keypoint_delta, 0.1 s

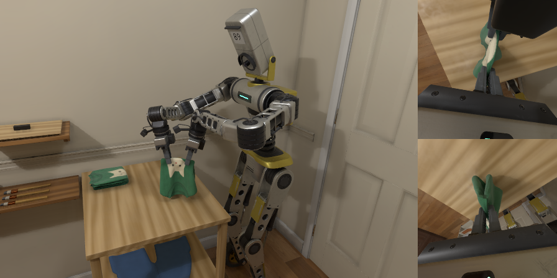R -157 520 1076, 21 98 -2, 8 0 100, 8. L -77 520 1070, -27 96 2, 8 0 100, 6. Base. Camera 1488, 1 36 93, 100 -2 0

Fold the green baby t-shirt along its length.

R508502493503501500496501509 L508502509497500488503500496
